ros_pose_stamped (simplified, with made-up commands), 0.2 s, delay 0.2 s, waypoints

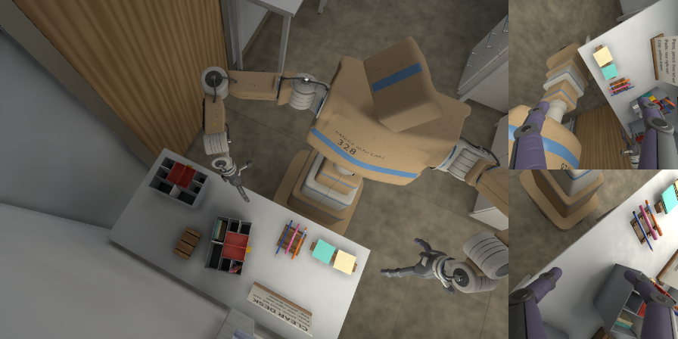R 351 -349 130, 10 40 -91, 62 69 38, 92, tips 0 -55 146, 0 54 147. L 370 211 384, -9 -27 -96, 90 -43 3, 126, tips 0 75 146, 0 -74 147. Base. Camera 592 -175 1316, -27 -14 -95, -45 89 0
right_pose: {position: {x: 0.3513, y: -0.3494, z: 0.1295}, orientation: {x: -0.333, y: -0.918, z: -0.212, w: 0.020}}
right_gripper: {position: 0.0919}
right_thumb: {thumb_x: 0.0000, thumb_y: -0.0545, thumb_z: 0.1458}
right_index: {index_x: 0.0000, index_y: 0.0540, index_z: 0.1470}
left_pose: {position: {x: 0.3702, y: 0.2112, z: 0.3836}, orientation: {x: 0.838, y: 0.527, z: -0.112, w: 0.089}}
left_gripper: {position: 0.1261}
left_thumb: {thumb_x: 0.0000, thumb_y: 0.0746, thumb_z: 0.1460}
left_index: {index_x: 0.0000, index_y: -0.0740, index_z: 0.1466}
base: {forward: 0.0000, left: 0.0000, turn_left: 0.000}

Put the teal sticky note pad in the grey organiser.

right_pose: {position: {x: 0.3711, y: -0.2345, z: 0.1263}, orientation: {x: -0.444, y: -0.848, z: -0.274, w: 0.094}}
right_gripper: {position: 0.0926}
right_thumb: {thumb_x: 0.0000, thumb_y: -0.0550, thumb_z: 0.1463}
right_index: {index_x: 0.0000, index_y: 0.0543, index_z: 0.1470}
left_pose: {position: {x: 0.3702, y: 0.2113, z: 0.3837}, orientation: {x: 0.838, y: 0.527, z: -0.111, w: 0.087}}
base: {forward: -0.0003, left: 0.0009, turn_left: 0.000}
